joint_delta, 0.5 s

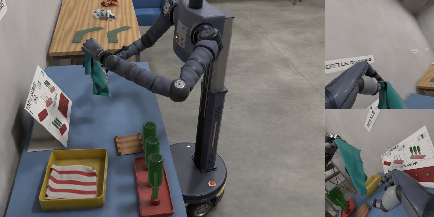R joints 18 36 -33 78 141 -44 -31, 536 -123 190, -12 97 -19, 97 16 21, 25, tips 15 19 125, 15 75 125, 7 44 74, -10 40 66, -21 39 59. L joints 66 42 -63 95 138 -20 -45, 600 12 462, 18 -83 -54, -46 41 -79, 0, tips 14 -40 125, 16 -53 126, 6 -45 63, -10 -43 56, -22 -42 51. Torso joints 820. Base. Camera 781 1496 1163, -29 -76 -58, -94 34 2

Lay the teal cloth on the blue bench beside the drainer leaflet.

R466440512493498556605501t500500500i500500500m500500499r500500500l500500500 Lt504472488i505528486m500501501r500500500l501501501
